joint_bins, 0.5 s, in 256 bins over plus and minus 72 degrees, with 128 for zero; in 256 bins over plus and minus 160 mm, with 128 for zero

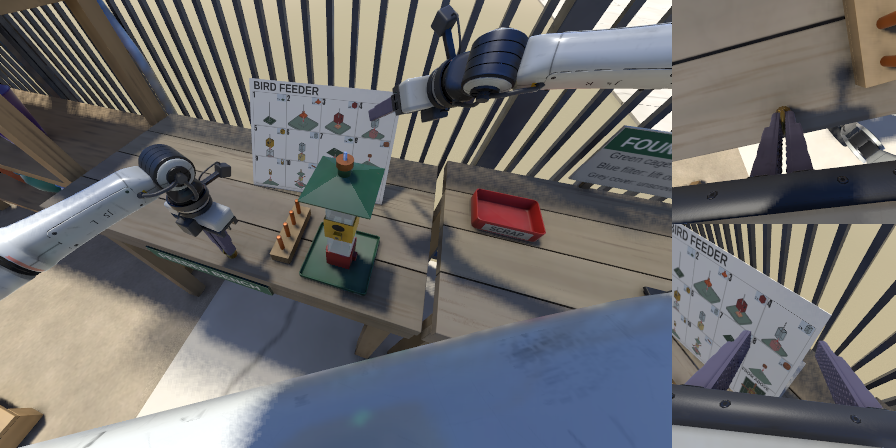R joints 118 56 -123 109 -125 43 65, 636 -257 262, 78 11 -62, 14 -99 0, 88. L joints 63 36 -72 91 -112 91 15, 491 189 34, 0 0 -100, -58 -81 0, 6. Torso joints 403. Base. Head -12 54. Camera 142 -16 543, 58 -12 -81, -21 -98 0

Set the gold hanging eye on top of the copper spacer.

128 128 128 128 129 128 128 176 144 131 106 128 141 116 132 0 127 128 128 128 128 128
